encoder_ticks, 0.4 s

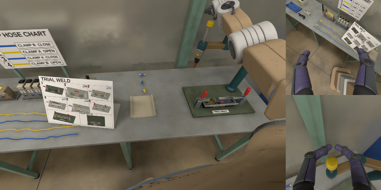R joints 72 40 -18 24 0 -37 121, 623 -763 1345, 61 -68 -41, -74 -67 0, 6, tips 0 -11 146, 0 11 146. L joints 47 116 -8 140 -67 14 -114, 325 444 1421, 68 1 -73, 20 -96 17, 126, tips 0 75 146, 0 -74 147. Torso joints 762. Base. Head -28 50. Camera 82 -37 1627, 57 -30 -77, -47 -88 0
2871,2499,1846,2323,2051,1631,3429,6,0,-11,146,0,11,146,2579,3373,1959,3644,1282,2203,746,126,0,75,146,0,-74,147,762,0,0,2048,1729,2616

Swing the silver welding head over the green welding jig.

2874,2495,1843,2313,2055,1640,3427,6,0,-12,146,0,11,147,2576,3372,1960,3643,1282,2202,745,126,0,75,146,0,-74,147,762,0,0,2048,1730,2616
